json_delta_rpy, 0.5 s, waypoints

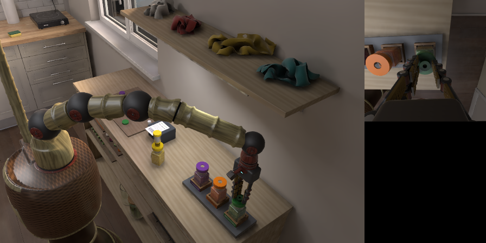R 549 -643 163, 0 1 -100, -1 -100 -1, 30. Base. Camera -130 -1107 1112, 50 63 -60, 79 -61 2

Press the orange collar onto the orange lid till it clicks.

{"arm": {"position": {"x": 0.6, "y": 1.9, "z": 10.8}, "rotation": {"roll": -0.1, "pitch": -0.1, "yaw": 0.0}, "grip": 0.29}, "base": {"forward": 0.2, "left": 0.0, "turn_left": 0.0}}
